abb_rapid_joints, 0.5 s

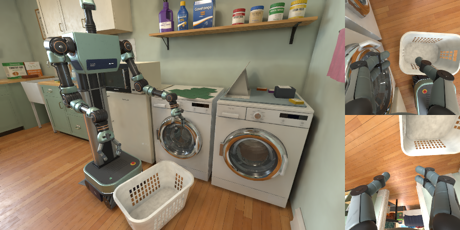R joints -6 -2 92 -6 -66 -79, 461 -238 671, 34 -6 -94, 17 99 0, 54, tips 0 -36 145, 12 35 146, -12 35 146. L joints 13 10 69 15 -62 75, 557 305 670, 34 -6 -94, -17 -99 0, 55, tips 0 37 146, 12 -35 146, -12 -35 146. Torso joints 716. Base. Camera 1218 -635 1195, -57 74 -35, 80 60 -3
T_ROB_R: MoveAbsJ [-5.7,-2.2,91.7,-5.7,-66.2,-79.3], vmax, fine, tool0;
T_ROB_R: g_MoveTo 54.5;
T_ROB_R: Set_thumb [0.0,-36.3,145.1];
T_ROB_R: Set_index [11.5,35.3,146.4];
T_ROB_R: Set_middle [-11.5,35.3,146.4];
T_ROB_L: MoveAbsJ [12.6,10.1,69.1,15.2,-62.3,75.3], vmax, fine, tool0;
T_ROB_L: g_MoveTo 54.7;
T_ROB_L: Set_thumb [0.0,36.7,145.6];
T_ROB_L: Set_index [11.5,-35.1,146.4];
T_ROB_L: Set_middle [-11.5,-35.1,146.4];
Set_torso [715.8];
Set_base [0.0,0.0,0.0];

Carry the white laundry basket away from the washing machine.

T_ROB_R: MoveAbsJ [-5.8,-2.2,93.0,-5.7,-67.3,-79.5], vmax, fine, tool0;
T_ROB_R: g_MoveTo 54.8;
T_ROB_R: Set_thumb [0.0,-36.6,145.2];
T_ROB_R: Set_index [11.5,35.6,146.4];
T_ROB_R: Set_middle [-11.5,35.6,146.4];
T_ROB_L: MoveAbsJ [12.4,10.3,70.5,15.1,-63.4,75.6], vmax, fine, tool0;
T_ROB_L: g_MoveTo 55.1;
T_ROB_L: Set_thumb [0.0,37.0,145.7];
T_ROB_L: Set_index [11.5,-35.4,146.5];
T_ROB_L: Set_middle [-11.5,-35.4,146.5];
Set_torso [663.9];
Set_base [-0.2,0.1,0.0];
